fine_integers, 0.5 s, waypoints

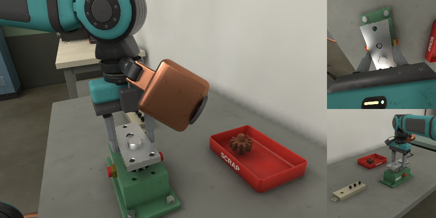R 408 -300 102, 0 0 -100, 99 -17 0, 58. Camera 279 -635 323, 47 78 -42, 84 -54 -7
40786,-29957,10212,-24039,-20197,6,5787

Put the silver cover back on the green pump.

40774,-29942,7461,-24042,-20194,3,4769
